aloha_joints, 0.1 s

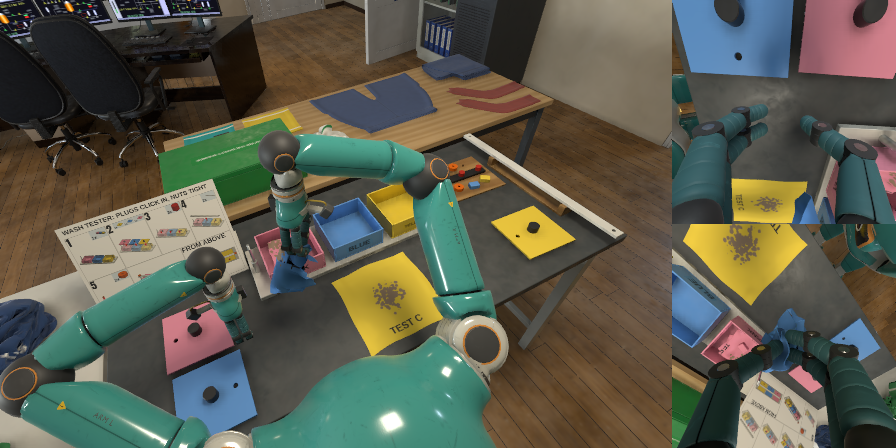R joints 151 48 -67 89 126 -111 -55, 402 -24 303, -1 0 -100, -76 65 1, 1, tips 0 -9 143, 12 9 145, -12 9 145. L joints 137 78 -81 126 -65 90 77, 399 165 121, 0 0 -100, 100 1 0, 35, tips 0 27 145, 12 -25 147, -12 -26 146. Torso joints 336. Base. Camera -85 67 850, 66 -24 -71, -42 -90 -9
[2.395, 1.369, -1.414, 2.193, -1.128, 1.570, 1.352, 0.28, 0.000, 0.027, 0.145, 0.012, -0.025, 0.147, -0.012, -0.026, 0.146, 2.644, 0.846, -1.172, 1.551, 2.194, -1.942, -0.963, 0.01, 0.000, -0.009, 0.143, 0.012, 0.009, 0.145, -0.012, 0.009, 0.145, 0.336, 0.000, 0.000, 0.000]

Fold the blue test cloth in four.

[2.395, 1.369, -1.414, 2.193, -1.128, 1.570, 1.352, 0.28, 0.000, 0.027, 0.145, 0.012, -0.025, 0.147, -0.012, -0.026, 0.146, 2.644, 0.846, -1.172, 1.551, 2.194, -1.942, -0.963, 0.00, 0.000, -0.003, 0.141, 0.012, 0.005, 0.144, -0.012, 0.005, 0.143, 0.336, 0.000, 0.000, 0.000]
